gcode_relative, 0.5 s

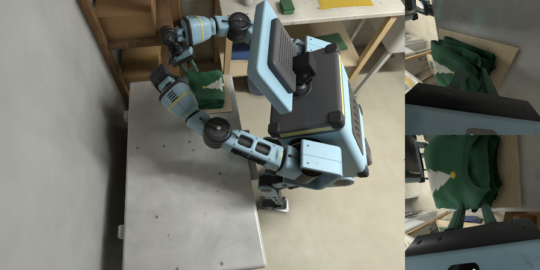R 583 -180 936, -48 13 -87, 86 26 -44, 35. L 569 -42 939, -42 -27 -87, 88 13 -46, 35. Base. Camera 352 672 1940, 11 -46 -88, -98 -18 -3

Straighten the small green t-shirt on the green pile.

T1 G91 G1 X12.8 Y1.4 Z2.3 A0.7 B-2.3 C0.0 S50.0
T2 G91 G1 X12.9 Y1.5 Z1.7 A0.4 B-2.4 C0.0 S50.4
